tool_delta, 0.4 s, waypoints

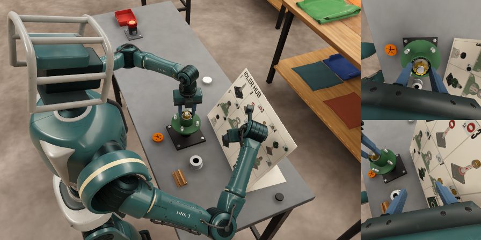R 227 922 696, -8 83 55, 99 0 15, 72. L 41 960 844, 0 100 0, 99 0 13, 43. Base. Camera 1108, 1 77 64, 100 -1 0

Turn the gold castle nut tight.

R500500500 L500500500500499500460 B500500500
